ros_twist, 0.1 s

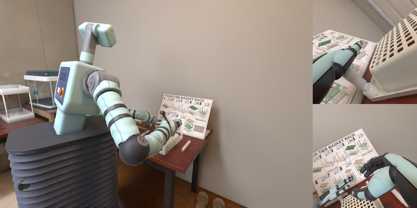R 491 -254 785, 37 88 -31, 92 -39 1, 36, tips 13 15 104, 20 64 105, 5 64 106. L 622 -88 631, 34 -34 -88, -62 63 -48, 25, tips 47 -87 62, 22 -120 82, 4 -129 86. Base. Camera -140 -850 1109, 63 74 -24, 77 -64 2

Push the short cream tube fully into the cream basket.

right_twist: {linear: {x: -0.006, y: 0.004, z: -0.002}, angular: {x: 0.00, y: 0.00, z: 0.00}}
right_gripper: {position: 0.036}
right_thumb: {thumb_x: 0.000, thumb_y: 0.000, thumb_z: 0.000}
right_index: {index_x: 0.000, index_y: 0.000, index_z: 0.000}
right_middle: {middle_x: 0.000, middle_y: 0.000, middle_z: 0.000}
left_twist: {linear: {x: 0.004, y: -0.006, z: -0.040}, angular: {x: 0.00, y: 0.00, z: 0.00}}
left_gripper: {position: 0.025}
left_thumb: {thumb_x: 0.000, thumb_y: 0.000, thumb_z: 0.000}
left_index: {index_x: 0.000, index_y: 0.000, index_z: 0.000}
left_middle: {middle_x: 0.000, middle_y: 0.000, middle_z: 0.000}
cmd_vel: {linear: {x: 0.000, y: 0.000}, angular: {z: 0.00}}
